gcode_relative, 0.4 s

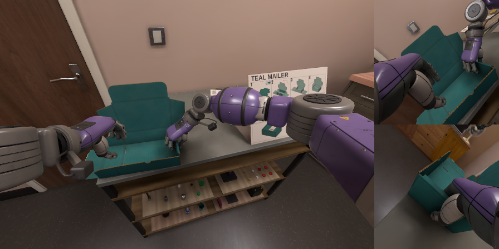R 558 -78 863, 10 1 -99, -8 100 0, 3, tips 16 42 123, 21 61 125, 4 59 123, -12 58 120. L 471 104 1019, 28 -10 -95, -89 35 -30, 39, tips 15 -20 124, 21 -74 125, 4 -74 125, -12 -75 122. Base. Head -14 40. Camera 173 -21 1312, 74 -19 -64, -25 -97 0

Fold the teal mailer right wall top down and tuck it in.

T1 G91 G1 X15.8 Y-13.6 Z0.0 A0.3 B0.0 C13.6 S0.0
T1 M100 (thumb) -1.0 -0.6 0.1
T1 M100 (middle) -0.3 -1.0 -0.9
T2 G91 G1 X7.7 Y-89.0 Z-27.1 A-1.8 B-4.0 C4.3 S39.2
